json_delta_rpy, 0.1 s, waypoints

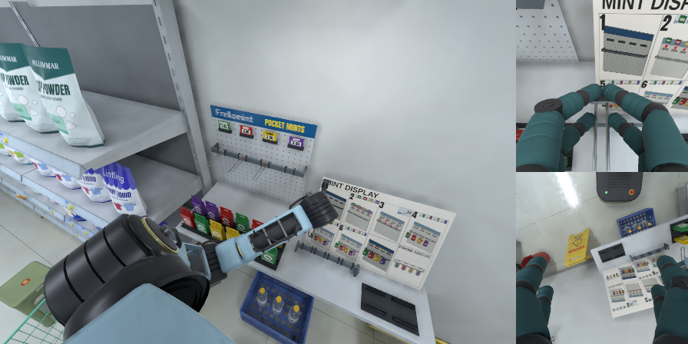R 375 -171 592, 0 0 -100, 0 100 0, 112, tips 19 -66 131, 19 66 131, -19 66 131, -19 -66 131. L 544 209 247, 62 22 -76, 34 -94 0, 0, tips 19 8 131, 19 -8 131, -19 -15 131, -19 15 132. Base. Head 45 40. Camera 113 60 762, 54 54 -64, 71 -71 0

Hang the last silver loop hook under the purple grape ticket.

{"right": {"position": {"x": -0.2, "y": -0.1, "z": 0.2}, "rotation": {"roll": -0.1, "pitch": -0.1, "yaw": 0.0}, "thumb": {"thumb_x": 0.0, "thumb_y": 0.1, "thumb_z": 0.0}, "index": {"index_x": 0.0, "index_y": -0.1, "index_z": 0.0}, "middle": {"middle_x": 0.0, "middle_y": -0.1, "middle_z": 0.0}, "ring": {"ring_x": 0.0, "ring_y": 0.1, "ring_z": 0.0}}, "left": {"position": {"x": 11.7, "y": 58.7, "z": 31.1}, "rotation": {"roll": 0.5, "pitch": -0.7, "yaw": 0.4}, "thumb": {"thumb_x": -0.1, "thumb_y": -0.6, "thumb_z": 0.0}, "index": {"index_x": 0.0, "index_y": 0.0, "index_z": -0.5}, "middle": {"middle_x": 0.0, "middle_y": 8.9, "middle_z": -3.1}, "ring": {"ring_x": 0.0, "ring_y": -10.1, "ring_z": -3.8}}, "base": {"forward": -0.2, "left": -0.5, "turn_left": 0.0}, "head": {"pan": -0.1, "tilt": 0.0}}
